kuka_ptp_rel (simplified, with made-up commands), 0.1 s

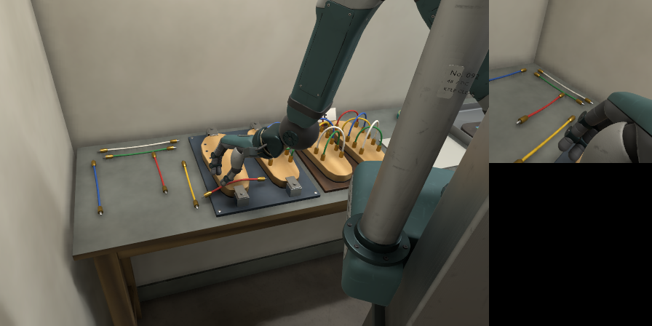R joints -72 37 133 -38 31, 181 476 71, -22 33 -92, 67 74 11, 22, tips 15 28 125, 21 65 126, 4 65 126. Torso joints 683. Base. Camera -436 279 612, 77 18 -61, 27 -96 6

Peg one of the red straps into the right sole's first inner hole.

PTP_REL {A1 0.13, A2 2.25, A3 1.08, A4 -6.90, A5 1.32}
GRIP(22.1)
